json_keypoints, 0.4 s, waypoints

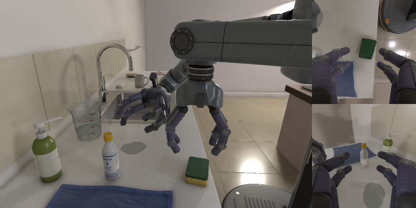R 654 344 129, 28 93 -24, 96 -29 0, 75, tips 22 -47 176, 22 47 176, -22 47 176, -22 -46 176. L 465 402 104, 0 0 -100, -99 -12 0, 79, tips 22 49 176, 22 -49 176, -22 -49 176, -22 49 176. Camera 462 858 386, 22 -91 -35, -97 -23 -1
{"right": {"points": [620.0, 232.8, 157.8, 608.3, 358.1, 129.3, 698.9, 330.8, 129.3], "thumb": [22.5, -46.7, 175.8], "index": [22.1, 47.1, 175.7], "middle": [-22.1, 47.0, 175.7], "ring": [-22.1, -46.4, 175.8]}, "left": {"points": [465.1, 401.6, 223.6, 416.2, 396.1, 103.5, 514.3, 408.1, 103.7], "thumb": [22.3, 49.4, 175.9], "index": [22.1, -48.7, 176.2], "middle": [-22.1, -48.9, 175.9], "ring": [-22.1, 49.0, 176.0]}}

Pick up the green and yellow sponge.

{"right": {"points": [619.9, 232.8, 158.3, 607.9, 358.2, 129.9, 699.1, 330.8, 130.0], "thumb": [22.5, -47.6, 175.9], "index": [22.1, 47.4, 175.2], "middle": [-22.1, 46.8, 175.2], "ring": [-22.1, -46.7, 175.8]}, "left": {"points": [454.0, 397.1, 182.7, 404.1, 400.6, 62.8, 503.5, 395.1, 62.6], "thumb": [21.7, 49.6, 176.1], "index": [22.1, -49.0, 176.2], "middle": [-22.1, -48.8, 175.4], "ring": [-22.1, 48.9, 175.4]}}
